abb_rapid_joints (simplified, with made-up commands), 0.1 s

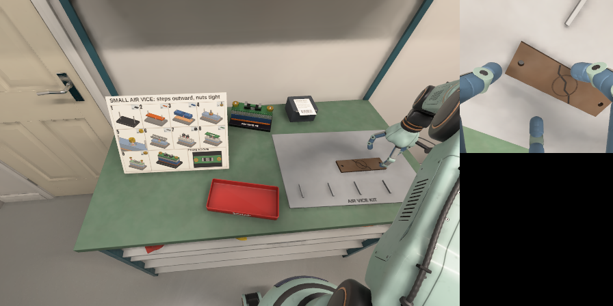R joints 42 52 67 3 58 -134, 468 -428 77, -1 0 -100, 0 100 0, 83, tips 0 -49 147, 43 25 146, -43 25 146. Torso joints 315. Base. Head -5 52. Camera 44 204 700, 61 -5 -79, -9 -100 0
MoveAbsJ [42.0,52.4,66.7,3.5,58.0,-133.7], v10, fine, tool0;
g_MoveTo 82.6;
Set_thumb [0.0,-49.3,146.6];
Set_index [42.6,24.6,146.2];
Set_middle [-42.6,24.8,146.4];
Set_torso [314.9];
Set_base [0.0,0.0,0.0];
Set_head [-5.1,52.0];

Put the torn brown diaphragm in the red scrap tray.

MoveAbsJ [42.0,54.9,66.2,3.6,56.0,-133.7], v150, fine, tool0;
g_MoveTo 83.1;
Set_index [43.0,25.0,146.2];
Set_middle [-42.9,25.1,146.4];
